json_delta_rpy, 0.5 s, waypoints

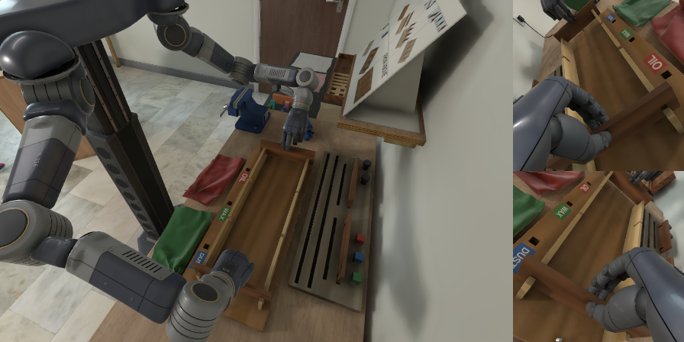R 513 -334 107, -1 5 -100, 0 100 5, 4, tips 15 38 124, 23 56 125, 6 56 125, -10 43 55, -22 42 51. L 511 165 109, 0 -13 -99, 0 99 -13, 4, tips 15 -37 124, 22 -55 125, 6 -55 125, -10 -43 56, -22 -42 51. Base. Camera 642 -518 720, -23 64 -74, 94 35 1

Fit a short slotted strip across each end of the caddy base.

{"right": {"position": {"x": 1.0, "y": 0.0, "z": -1.1}, "grip": 0.00, "thumb": {"thumb_x": 1.9, "thumb_y": 19.6, "thumb_z": -7.3}, "index": {"index_x": -1.9, "index_y": -11.6, "index_z": -5.0}, "middle": {"middle_x": -0.7, "middle_y": -10.3, "middle_z": -5.0}, "ring": {"ring_x": -0.2, "ring_y": -0.2, "ring_z": 0.1}, "little": {"little_x": 0.7, "little_y": -0.8, "little_z": 0.8}}, "left": {"position": {"x": 0.5, "y": -0.1, "z": -0.2}, "rotation": {"roll": 0.1, "pitch": 0.0, "yaw": 0.0}, "grip": 0.00, "thumb": {"thumb_x": 2.7, "thumb_y": -19.8, "thumb_z": -7.7}, "index": {"index_x": -1.2, "index_y": 10.8, "index_z": -4.7}, "middle": {"middle_x": 0.1, "middle_y": 9.7, "middle_z": -4.6}, "ring": {"ring_x": -0.2, "ring_y": 0.5, "ring_z": -0.4}, "little": {"little_x": 0.7, "little_y": 0.9, "little_z": 0.7}}, "base": {"forward": 0.2, "left": 0.1, "turn_left": 0.0}}
